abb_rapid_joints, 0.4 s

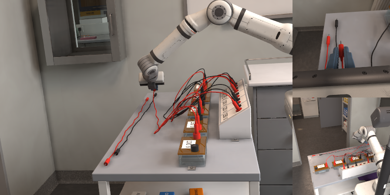R joints 3 57 72 -62 61 -61, 744 -210 84, 8 -78 -62, -100 -9 0, 12. Torso joints 518. Camera 351 1624 516, 22 -94 -25, -97 -21 -9
MoveAbsJ [3.1,56.9,71.8,-62.0,61.3,-61.4], vmax, fine, tool0;
g_MoveTo 11.5;
Set_torso [518.3];

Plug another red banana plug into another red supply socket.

MoveAbsJ [1.7,50.3,67.9,-44.3,74.4,-65.0], vmax, fine, tool0;
g_MoveTo 0.0;
